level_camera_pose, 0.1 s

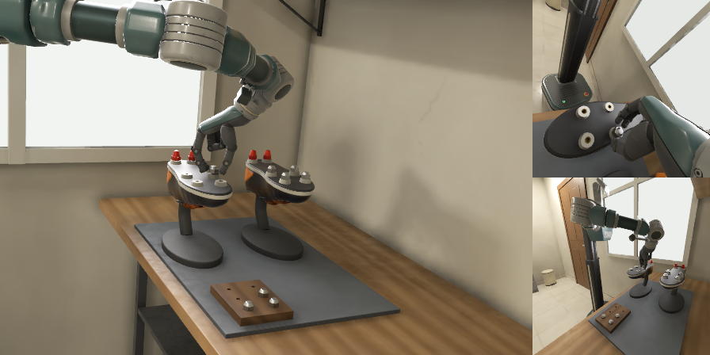R -78 332 1345, 1 100 0, -95 0 32, 26, tips 15 27 124, 23 68 126, 6 68 125, -10 40 59, -22 41 54. Base. Camera 533, 2 25 97, 100 -10 0
R480583586501600500405500532026t500500500i500500500m500500500r500500500l500500500 B500500500

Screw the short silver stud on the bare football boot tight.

R481583586501600500401501483026t500499500i500499499m501500500r499500503l501498504
